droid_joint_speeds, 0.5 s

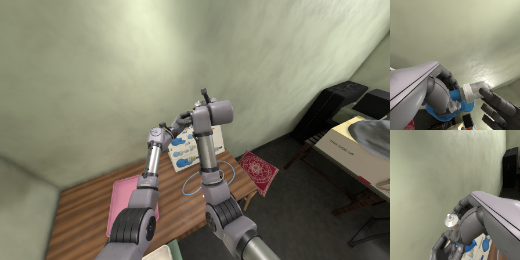R joints 54 -16 84 -20 -77 78, 746 -147 513, 66 53 -53, 58 -81 -9, 32, tips 14 24 124, 23 70 125, 5 71 126, -12 43 56, -28 41 51. L joints 60 -16 41 78 -42 25, 756 -135 454, -2 -97 23, -99 5 12, 21, tips 7 -25 124, 22 -59 124, 5 -62 124, -12 -44 56, -28 -40 51. Torso joints 549. Base. Head -13 44. Camera 240 -18 866, 70 -16 -70, -22 -98 0

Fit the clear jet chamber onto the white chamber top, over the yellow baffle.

[0.00, 0.00, 0.00, 0.00, 0.00, 0.00, 0.47, 0.000, -0.021, 0.000, 0.003, 0.026, 0.000, 0.000, 0.022, -0.002, 0.000, -0.002, 0.010, 0.002, -0.004, 0.010, 0.00, 0.00, 0.00, 0.00, 0.00, 0.00, 0.94, 0.003, 0.000, 0.000, 0.000, 0.000, 0.000, 0.000, 0.000, 0.000, 0.000, 0.000, 0.000, 0.000, 0.000, 0.000, 0.000, 0.000, 0.000, 0.000, 0.00, 0.00]
